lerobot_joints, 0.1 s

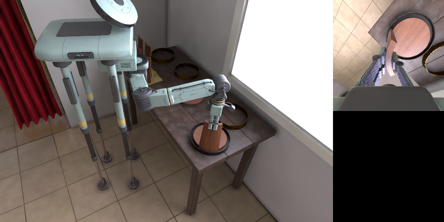R joints 89 105 -78 89 99 -104 -160, 608 -390 216, -3 -10 -99, 32 94 -11, 13. Torso joints 600. Base. Camera 293 -1200 1103, 7 72 -69, 100 -8 1
{"j1.pos": 89.5, "j2.pos": 104.9, "j3.pos": -78.2, "j4.pos": 88.7, "j5.pos": 99.1, "j6.pos": -103.8, "j7.pos": -160.2, "grip.pos": 11, "t1.pos": 599.8, "forward.pos": 0.0, "left.pos": 0.0, "turn_left.pos": 0.0}

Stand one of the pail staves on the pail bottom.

{"j1.pos": 89.5, "j2.pos": 104.4, "j3.pos": -78.4, "j4.pos": 89.1, "j5.pos": 98.7, "j6.pos": -103.5, "j7.pos": -160.1, "grip.pos": 0, "t1.pos": 599.9, "forward.pos": 0.0, "left.pos": 0.0, "turn_left.pos": 0.0}
